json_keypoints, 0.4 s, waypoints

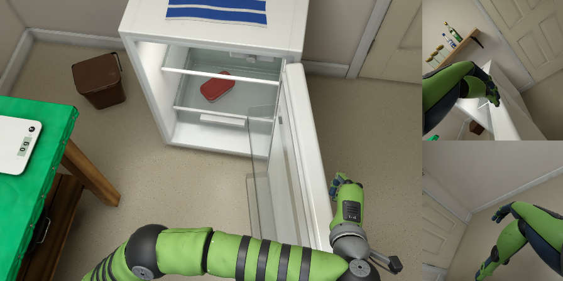R 667 -157 618, 70 54 -47, 57 -82 -7, 118, tips 15 -28 141, 23 110 144, 6 110 144. L 684 69 903, 23 40 -89, -63 -63 -45, 0, tips 15 -34 146, 23 -45 144, 6 -44 144. Camera 353 -36 1776, 19 39 -90, 83 -55 -7
{"right": {"points": [582.3, -221.3, 673.7, 627.1, -100.7, 622.4, 706.4, -213.4, 612.8], "thumb": [15.1, -27.7, 140.8], "index": [23.2, 110.2, 143.8], "middle": [6.2, 110.4, 143.8]}, "left": {"points": [656.3, 21.0, 1009.8, 677.6, 62.6, 898.8, 690.2, 75.3, 907.8], "thumb": [15.1, -34.0, 145.9], "index": [22.8, -45.0, 143.6], "middle": [5.7, -44.0, 143.5]}}

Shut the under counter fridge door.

{"left": {"points": [676.7, -14.9, 998.9, 693.3, 26.1, 886.9, 706.6, 38.6, 895.2], "thumb": [15.4, -37.7, 145.8], "index": [22.1, -42.5, 142.4], "middle": [5.7, -43.3, 143.0]}}
